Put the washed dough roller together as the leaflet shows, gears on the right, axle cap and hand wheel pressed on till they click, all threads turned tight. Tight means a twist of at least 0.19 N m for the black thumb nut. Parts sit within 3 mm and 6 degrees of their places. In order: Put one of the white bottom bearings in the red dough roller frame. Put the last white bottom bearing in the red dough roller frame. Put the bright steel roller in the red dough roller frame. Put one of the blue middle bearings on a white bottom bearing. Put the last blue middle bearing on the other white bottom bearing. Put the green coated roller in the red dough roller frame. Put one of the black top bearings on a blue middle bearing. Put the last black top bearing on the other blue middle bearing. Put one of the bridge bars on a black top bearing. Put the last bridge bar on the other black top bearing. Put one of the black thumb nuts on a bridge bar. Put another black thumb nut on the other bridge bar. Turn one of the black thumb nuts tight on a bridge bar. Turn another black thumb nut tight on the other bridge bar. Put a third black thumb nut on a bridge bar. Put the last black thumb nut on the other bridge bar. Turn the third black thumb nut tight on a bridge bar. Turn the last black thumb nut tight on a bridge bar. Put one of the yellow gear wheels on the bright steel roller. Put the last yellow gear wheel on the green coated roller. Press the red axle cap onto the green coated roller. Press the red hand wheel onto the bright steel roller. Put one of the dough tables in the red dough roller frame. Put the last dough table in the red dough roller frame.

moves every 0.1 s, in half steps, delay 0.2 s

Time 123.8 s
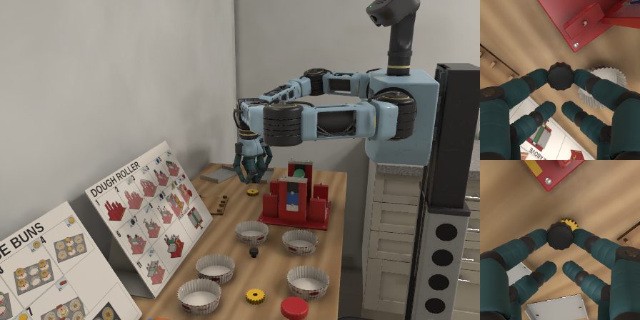C519 R509626604499600500421499439020t519482631i519518631m481510629r481489629e569555649 L500616550500600500561500421020t519519631i519482631m481488629r481510629e520555476

hold
hold
hold
hold
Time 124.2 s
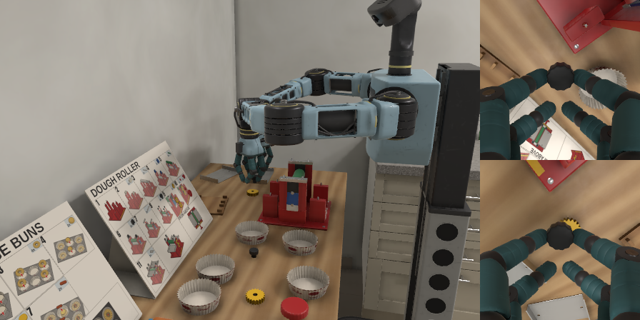C519 R509626604499600500421499439020t519482631i519518631m481510629r481489629e569555649 L500616551500600500561500421020t519519631i519482631m481488629r481510629e520555477

hold
hold
R506490497500488500500 L508490497500490500500
R514478494500472500500 L520478493500476500500
